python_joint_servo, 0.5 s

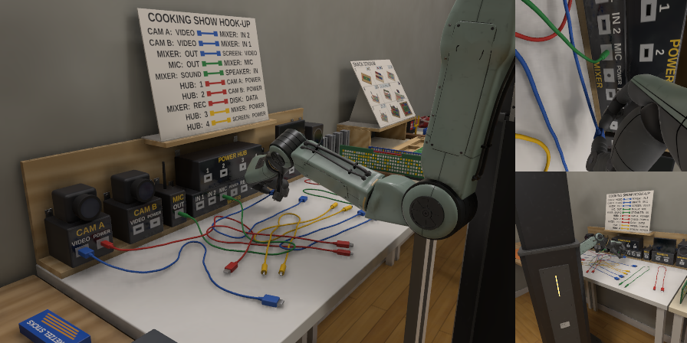R joints 65 0 105 -31 -55 -23, 193 -534 48, -56 -46 -69, 61 -79 3, 6, tips 23 38 128, 24 71 131, 8 54 76, -13 51 67. Torso joints 681. Base. Camera 624 500 426, -33 -90 -27, -94 35 -1
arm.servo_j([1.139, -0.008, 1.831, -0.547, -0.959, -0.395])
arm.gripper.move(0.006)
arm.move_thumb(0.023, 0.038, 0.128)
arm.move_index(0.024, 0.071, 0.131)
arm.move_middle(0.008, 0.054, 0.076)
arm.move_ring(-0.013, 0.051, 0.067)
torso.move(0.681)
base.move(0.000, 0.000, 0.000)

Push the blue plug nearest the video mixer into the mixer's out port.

arm.servo_j([1.345, -0.058, 1.889, 0.053, -0.814, -1.101])
arm.gripper.move(0.000)
arm.move_thumb(0.025, 0.061, 0.116)
arm.move_index(0.029, 0.048, 0.117)
arm.move_ring(-0.013, 0.051, 0.068)
